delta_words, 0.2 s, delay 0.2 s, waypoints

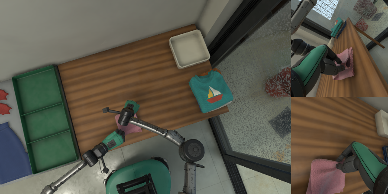R -93 1111 98, -7 95 -30, 24 31 92, 0, tips 9 35 125, 17 50 125, 7 45 63, -10 43 56, -22 42 51. L -128 1103 -21, 16 88 45, -88 34 -34, 0, tips 16 -36 125, 16 -53 126, 7 -45 63, -10 -43 56, -22 -42 51. Base. Camera 1164, 0 99 17, 100 0 0

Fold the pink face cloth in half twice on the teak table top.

R up 1t507514497i502488496m500500500r500500500l501499501 L left 2 down 2 tipnear 1 cw 2 tipright 10t500486495i502513495m500500500r500500500l500500500 B500500500
